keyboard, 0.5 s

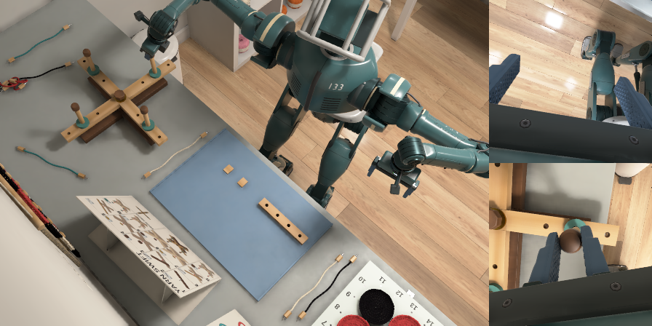R -286 1373 1109, -32 93 18, 45 -2 89, 25. L 472 1340 610, 0 100 1, -82 0 57, 110. Base. Camera 2370, 3 89 45, 100 -3 0

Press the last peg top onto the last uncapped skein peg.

R> d3 f14 w3 k1 e1 j1 x10
